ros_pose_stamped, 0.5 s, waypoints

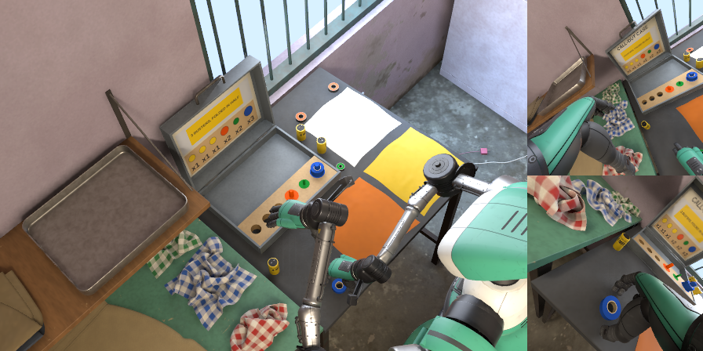R 432 59 17, 0 0 -100, 100 6 0, 64, tips 15 7 125, 23 86 125, 7 86 125, -10 40 66, -21 39 59. L 512 124 395, 0 0 -100, -100 0 0, 96, tips 15 12 123, 21 -106 124, 4 -106 125, -13 -107 122, -28 -104 102. Base. Camera 37 689 1751, 39 -39 -83, -80 -59 -10
right_pose: {position: {x: 0.4318, y: 0.0588, z: 0.0167}, orientation: {x: -0.685, y: -0.728, z: 0.001, w: 0.001}}
right_gripper: {position: 0.0636}
right_thumb: {thumb_x: 0.0147, thumb_y: 0.0073, thumb_z: 0.1246}
right_index: {index_x: 0.0233, index_y: 0.0857, index_z: 0.1254}
right_middle: {middle_x: 0.0068, middle_y: 0.0862, middle_z: 0.1251}
right_ring: {ring_x: -0.0098, ring_y: 0.0402, ring_z: 0.0657}
right_little: {little_x: -0.0212, little_y: 0.0391, little_z: 0.0593}
left_pose: {position: {x: 0.5123, y: 0.1243, z: 0.3948}, orientation: {x: 0.707, y: -0.707, z: 0.000, w: 0.001}}
left_gripper: {position: 0.0960}
left_thumb: {thumb_x: 0.0151, thumb_y: 0.0120, thumb_z: 0.1231}
left_index: {index_x: 0.0211, index_y: -0.1056, index_z: 0.1242}
left_middle: {middle_x: 0.0040, middle_y: -0.1062, middle_z: 0.1253}
left_ring: {ring_x: -0.0125, ring_y: -0.1069, ring_z: 0.1215}
left_little: {little_x: -0.0281, little_y: -0.1044, little_z: 0.1022}
base: {forward: 0.0000, left: 0.0000, turn_left: 0.000}

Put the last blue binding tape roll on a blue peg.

right_pose: {position: {x: 0.4319, y: 0.0586, z: 0.0169}, orientation: {x: -0.686, y: -0.728, z: 0.001, w: 0.001}}
right_gripper: {position: 0.0234}
right_thumb: {thumb_x: 0.0148, thumb_y: 0.0243, thumb_z: 0.1247}
right_index: {index_x: 0.0233, index_y: 0.0695, index_z: 0.1255}
right_middle: {middle_x: 0.0061, middle_y: 0.0695, middle_z: 0.1252}
right_ring: {ring_x: -0.0098, ring_y: 0.0403, ring_z: 0.0651}
right_little: {little_x: -0.0209, little_y: 0.0388, little_z: 0.0585}
